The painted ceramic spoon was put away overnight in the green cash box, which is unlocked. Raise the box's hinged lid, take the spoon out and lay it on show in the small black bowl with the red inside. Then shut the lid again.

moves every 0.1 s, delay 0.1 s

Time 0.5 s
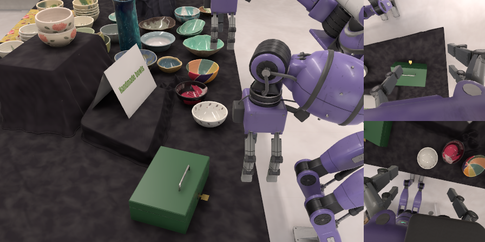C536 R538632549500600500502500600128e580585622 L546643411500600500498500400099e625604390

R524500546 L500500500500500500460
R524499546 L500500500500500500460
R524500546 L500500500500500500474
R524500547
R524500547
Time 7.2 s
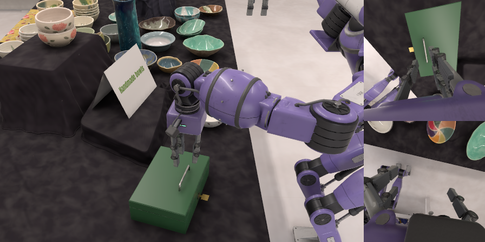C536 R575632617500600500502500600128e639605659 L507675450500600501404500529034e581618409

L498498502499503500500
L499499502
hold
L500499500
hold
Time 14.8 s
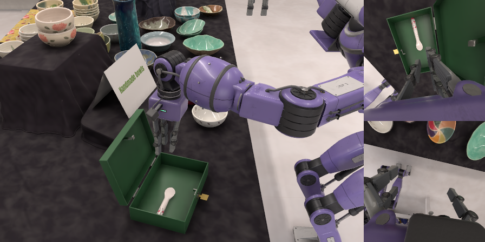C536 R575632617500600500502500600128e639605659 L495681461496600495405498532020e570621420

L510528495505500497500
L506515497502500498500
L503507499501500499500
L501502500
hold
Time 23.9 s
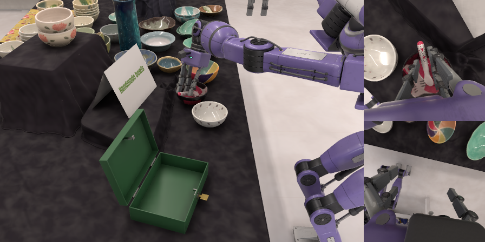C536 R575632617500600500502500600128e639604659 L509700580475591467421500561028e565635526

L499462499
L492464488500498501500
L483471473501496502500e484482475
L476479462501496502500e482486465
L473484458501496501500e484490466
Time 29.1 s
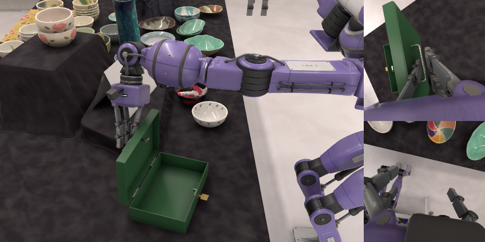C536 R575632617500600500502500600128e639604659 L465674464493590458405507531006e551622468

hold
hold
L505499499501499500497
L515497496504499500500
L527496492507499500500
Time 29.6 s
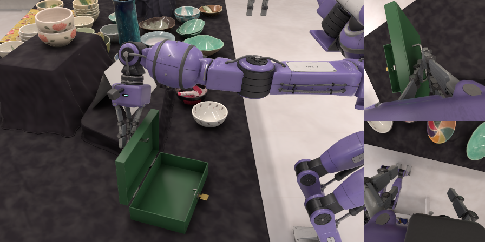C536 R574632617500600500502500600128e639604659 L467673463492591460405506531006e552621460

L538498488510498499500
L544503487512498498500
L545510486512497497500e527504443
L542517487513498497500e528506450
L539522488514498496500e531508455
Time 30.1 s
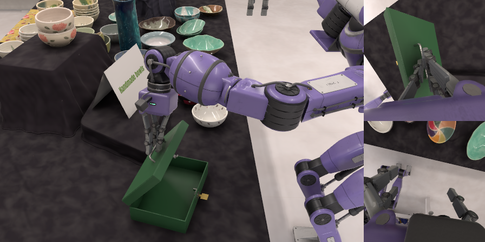C536 R575632617500600500502500600128e639605659 L490675456493597476405501531005e565622426

L534527489514499496500
L529530490514499496500
L522528493512499496500
L514520495509500497500
L509515497507500498500
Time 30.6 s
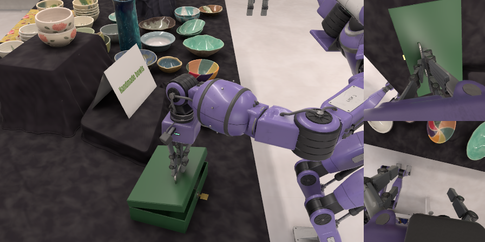C536 R574632617500600500502500600128e639604659 L504689451498600494405500531005e578627411

L506512498506500498500
L504508499505499498500
hold
hold
hold
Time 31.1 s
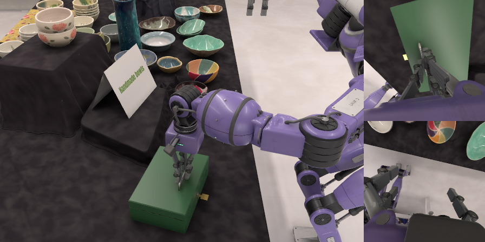C536 R575632617500600500502500600128e639604659 L506693450499600498405500530005e579629409

L500499500502500499540
L500499500502500499540
L500499500503500499540
L500499500503500499540
L501501500501500499540
L501501501500500500530
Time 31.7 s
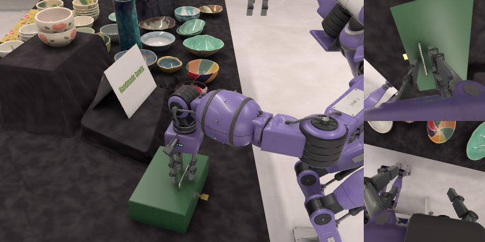C536 R575632617500600500502500600128e639604659 L506693450500600500405500530050e579629409

hold
hold
L500495500
L500485500
L500472500
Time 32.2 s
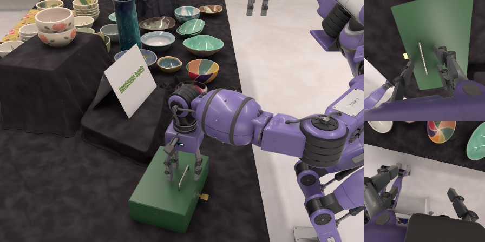C536 R575632617500600500502500600128e639604659 L506690451500600500405500530060e580628409

L500460500
L500455500e499481502
L500455500
L500461499
L500472500
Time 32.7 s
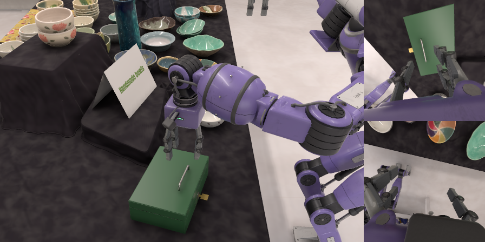C536 R575632617500600500502500600128e639605659 L506667451499600500405499530060e579619410

L500485500
L499494500
hold
hold
hold
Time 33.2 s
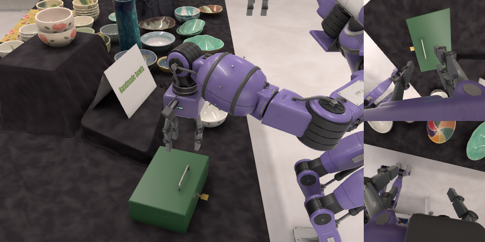C536 R575632617500600500502500600128e639605659 L506663451500600500405500530060e578618411

hold
hold
hold
hold
hold
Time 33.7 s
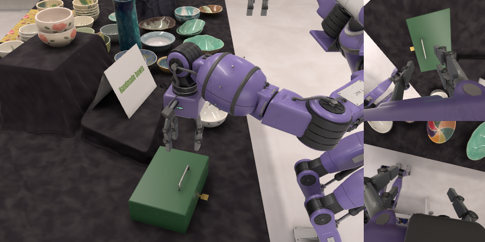C536 R575632617500600500502500600128e639605659 L506663451500600500405500530060e578618411

hold
hold
hold
hold
hold
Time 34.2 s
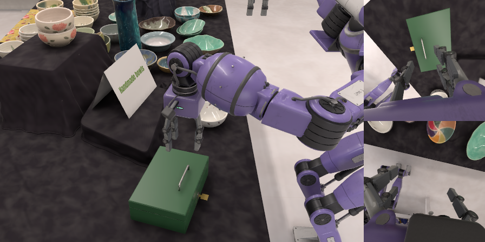C536 R575632617500600500502500600128e639605659 L506663451500600500405500530060e578618411

done
